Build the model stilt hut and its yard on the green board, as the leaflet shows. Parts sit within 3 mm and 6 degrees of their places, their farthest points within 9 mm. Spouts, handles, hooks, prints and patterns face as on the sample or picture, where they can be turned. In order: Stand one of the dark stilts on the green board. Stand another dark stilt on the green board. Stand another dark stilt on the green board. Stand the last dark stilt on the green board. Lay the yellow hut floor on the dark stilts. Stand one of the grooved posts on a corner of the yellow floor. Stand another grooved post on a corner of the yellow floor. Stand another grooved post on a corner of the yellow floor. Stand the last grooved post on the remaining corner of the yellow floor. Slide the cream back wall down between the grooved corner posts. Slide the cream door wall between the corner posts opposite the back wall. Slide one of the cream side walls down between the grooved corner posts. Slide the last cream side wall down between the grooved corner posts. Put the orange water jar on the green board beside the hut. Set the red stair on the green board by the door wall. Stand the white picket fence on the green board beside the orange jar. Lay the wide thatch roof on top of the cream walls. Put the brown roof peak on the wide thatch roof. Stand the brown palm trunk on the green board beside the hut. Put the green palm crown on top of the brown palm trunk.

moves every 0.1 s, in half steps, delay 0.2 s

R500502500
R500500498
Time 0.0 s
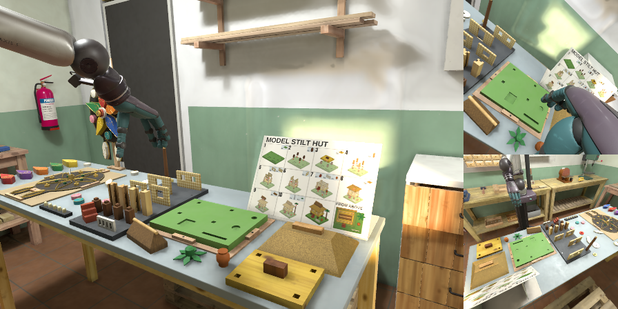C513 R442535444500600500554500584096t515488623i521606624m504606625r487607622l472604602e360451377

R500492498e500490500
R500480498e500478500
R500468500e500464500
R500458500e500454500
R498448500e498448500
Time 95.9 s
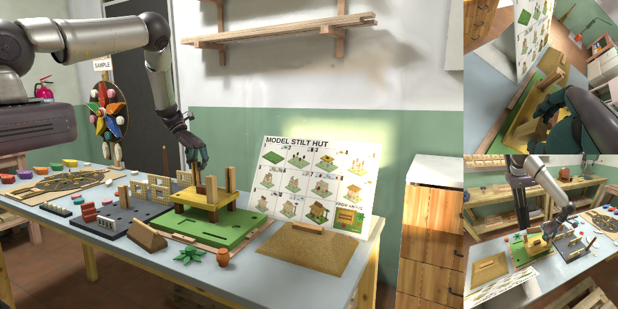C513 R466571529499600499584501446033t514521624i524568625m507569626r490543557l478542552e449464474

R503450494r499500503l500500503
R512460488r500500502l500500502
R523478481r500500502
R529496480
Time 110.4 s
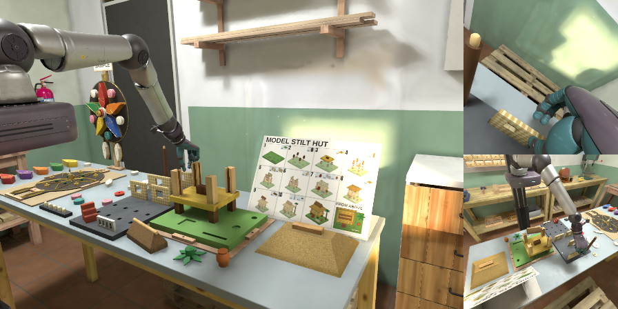C513 R450585579500600499555500584025t515527624i524567626m507566625r490540566l478539560e430475489

hold
R503500496
hold
hold
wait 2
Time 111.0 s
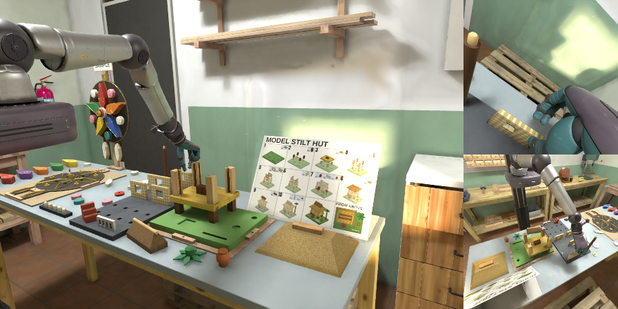C513 R450585579500600500555500583025t515527624i524567626m507566625r490540566l478539560e430475489

Re511504493
Re526514488
Re539522479
R500500498
hold
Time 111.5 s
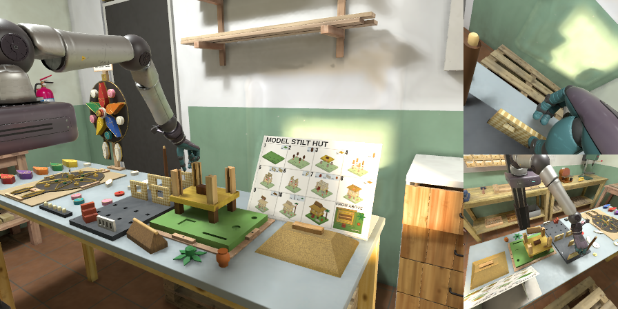C513 R450585579500600499555500583025t515527624i524567626m507566625r490540566l478539560e431476488

hold
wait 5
R500510498
R501522496502502500500
R499534496
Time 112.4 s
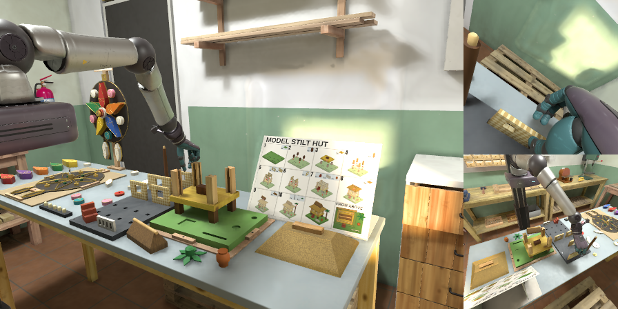C513 R450585579500600499555500583025t515527624i524567626m507566625r490540566l478539560e435478486

R499538496
R498538498
R500532498
R500524498
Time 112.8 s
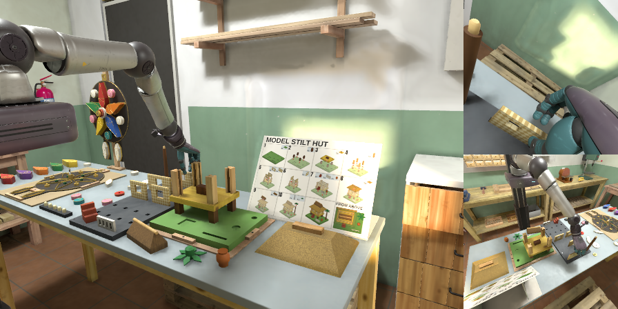C513 R450591579500600500556500583025t515527624i524567626m507566625r490540566l478539560e434483487

hold
hold
hold
hold
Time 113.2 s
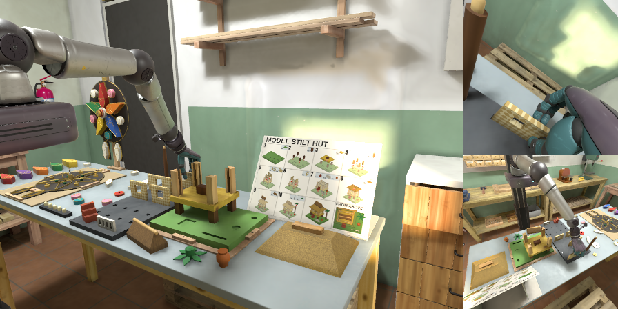C513 R450594579500600500556500583025t515527624i524567626m507566625r490540566l478539560e433486487

Rt500505500i500495500m500495500
hold
Rt500505500i500494500m500495500
Rt500504500i500494500m500495500
Rt500504500i500494500m500495500
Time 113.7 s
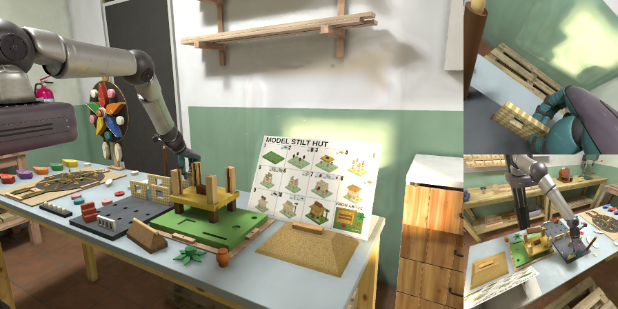C513 R450594579500600500556500583017t515531624i524563626m507562625r490540566l478539560e433486487

Rt500504500i500494500m500495500
Rt500504500i500494500m500495500
Rt500501500i500494500m500495500
Rt500502499i499497499m500499499
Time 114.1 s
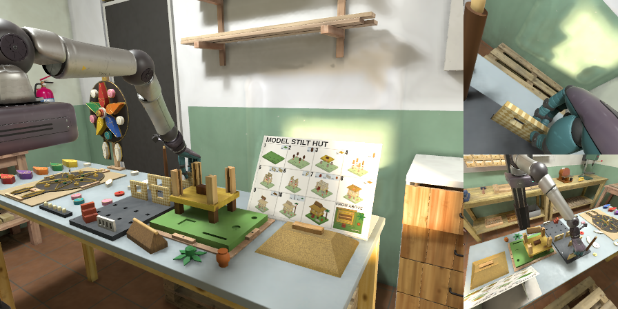C513 R450594579500600500556500583007t515535625i524556626m507557625r490540566l478539560e433486487

Rt501508497i499496498m499498498r500500498l500500499
Rt501515495i498495497m499497497r500500497l501500497
Rt501515495i498494497m499495498r500500497
R498492498i498493497m500495498r500500497l501501497
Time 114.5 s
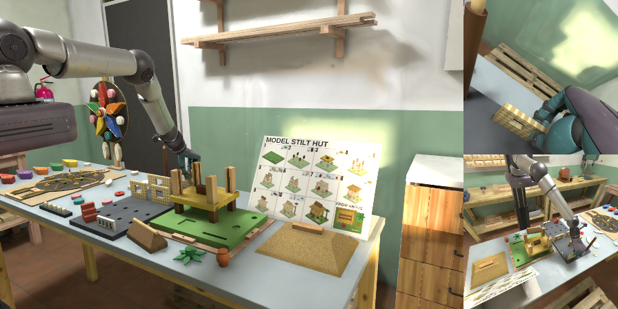C513 R450594579500600500556500583005t515535624i524554626m506555625r490540565l478539559e433486487

R498478498t502512496r500500497
R501458496r500500497l500500498
R503442492r500500497l500500498
R509422481
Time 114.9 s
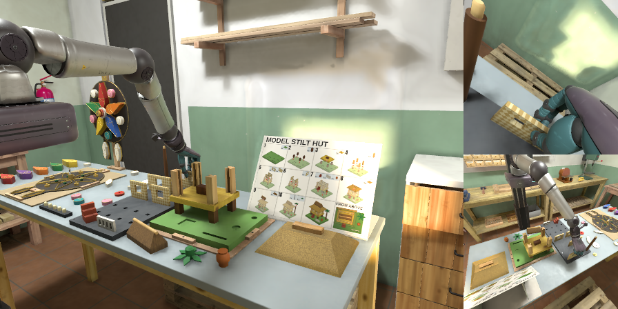C513 R450592579500600500556500583004t515536624i524555626m506555625r490540562l479540556e433485487

R517406462r500501497l500501498
R528398441
R537400424
R543410413r499501498l500501498
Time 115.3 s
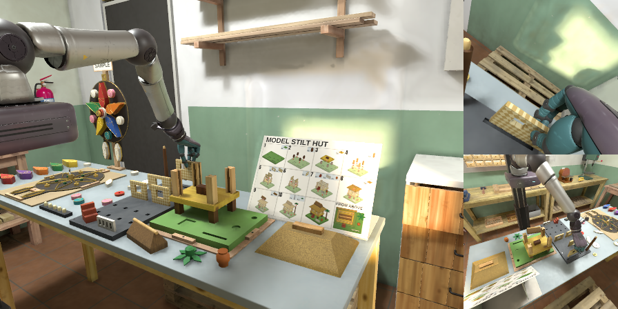C513 R452579576500600501556499583004t515536624i524555626m506555625r490541558l479541553e437472485

R546418405
R549424400
R549430396r500502499
R549434394
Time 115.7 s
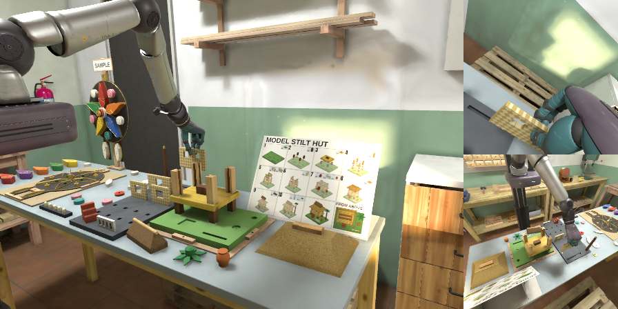C513 R460562560500600501556499583004t515536624i524555626m506555625r490542556l478542551e444448473

R551438394
R552442392
R554446390
R554454388
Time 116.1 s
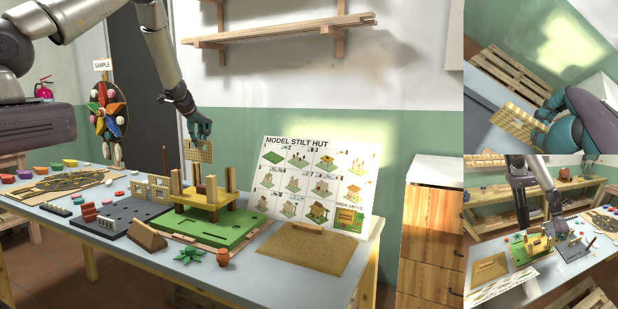C513 R469551542500600501556499583004t515536624i524555626m506555625r490543556l478542551e448434460

R554462387
R547484400
R535508424
R520522456
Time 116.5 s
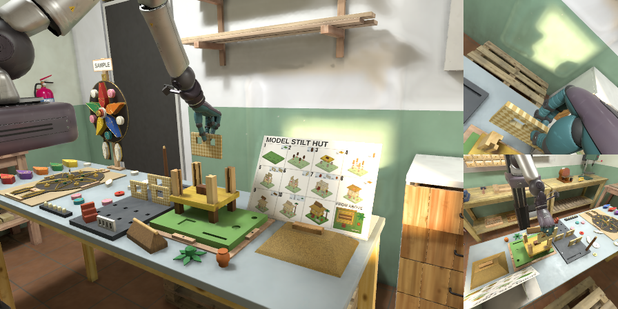C513 R477544526500600501556499583004t515536624i524555626m506555625r490543556l478542551e449426449

R509520479
hold
hold
hold
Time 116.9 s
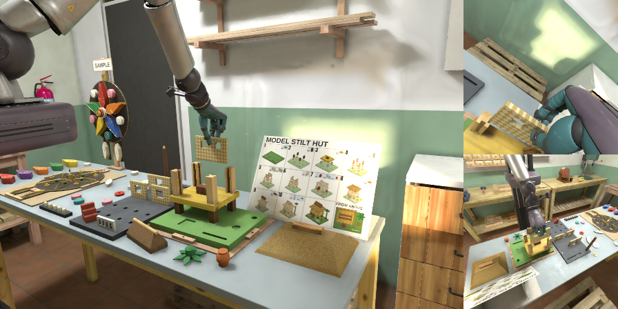C513 R481547519500600500556500583004t515536624i524555626m506555625r490543556l478542551e455427441

hold
hold
hold
R498502500
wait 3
R498508498501500496500e518516484
R498514500501502492500e532530476
hold
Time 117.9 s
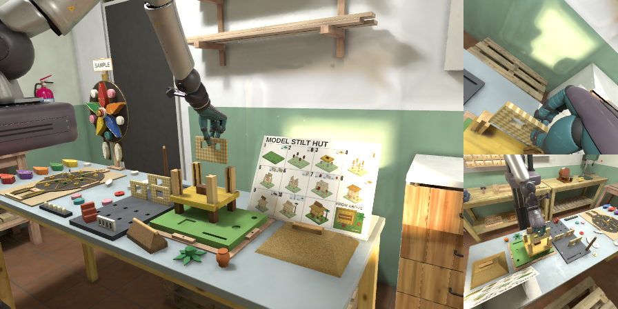C513 R481547519500600500556500583004t515536624i524555626m506555625r490543556l478542551e455427441

R500508500503502496500
R498510500
R498518500
R498532500
